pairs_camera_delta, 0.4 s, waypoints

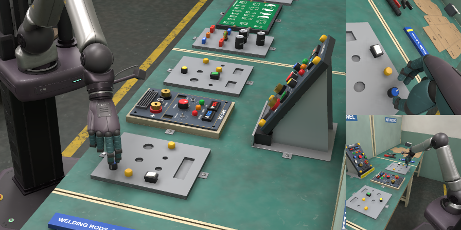R -149 95 1427, 0 86 51, 20 50 -84, 31, tips 15 24 124, 24 70 125, 6 70 126, -10 41 66, -21 39 59. Base. Camera 870, 0 -86 -51

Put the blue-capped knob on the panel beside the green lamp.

position x=-1 y=+13 z=+8 rotation rx=-0.2 ry=+0.3 rz=+0.1 grip=-1 thumb thumb_x=+0 thumb_y=+0 thumb_z=+0 index index_x=+0 index_y=+1 index_z=+0 middle middle_x=+0 middle_y=-1 middle_z=-1 ring ring_x=+0 ring_y=+0 ring_z=+0 little little_x=+0 little_y=+0 little_z=+0
